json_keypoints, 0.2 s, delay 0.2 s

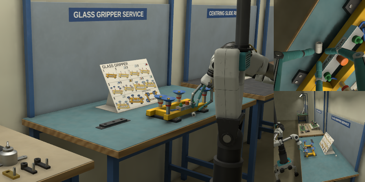R 291 -559 56, 37 -4 -93, 91 -20 37, 30, tips 0 -21 199, 19 11 200, -19 10 199. Base. Camera -273 1604 618, 39 -90 -21, -92 -40 2
{"arm": {"points": [246.0, -554.0, 167.5, 268.1, -554.1, 46.9, 313.3, -563.9, 65.6], "thumb": [0.0, -20.8, 199.0], "index": [18.7, 11.0, 199.5], "middle": [-18.9, 10.2, 199.4]}, "base": [0.0, 0.0, 0.000]}

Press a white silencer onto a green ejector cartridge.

{"arm": {"points": [241.9, -551.1, 152.0, 272.6, -552.0, 33.3, 315.9, -565.3, 55.2], "thumb": [0.0, -20.6, 199.0], "index": [19.2, 10.8, 199.6], "middle": [-19.0, 10.2, 199.4]}, "base": [0.1, 0.0, 0.000]}
